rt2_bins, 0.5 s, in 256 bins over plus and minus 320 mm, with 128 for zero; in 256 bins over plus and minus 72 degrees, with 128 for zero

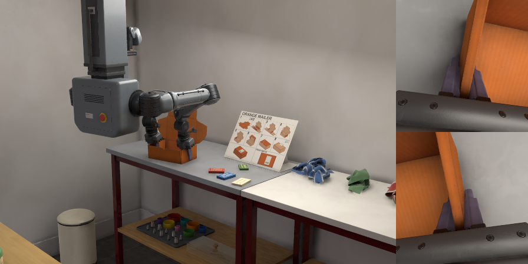R 514 -115 27, 32 1 -95, 3 -100 0, 13. L 507 120 27, 32 1 -95, 3 -100 0, 13. Base. Camera -1683 -1735 790, 80 56 -22, 58 -82 0

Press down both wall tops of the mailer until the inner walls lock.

0 128 128 125 128 128 128 228 128 128 125 128 128 128 228 128 128 128
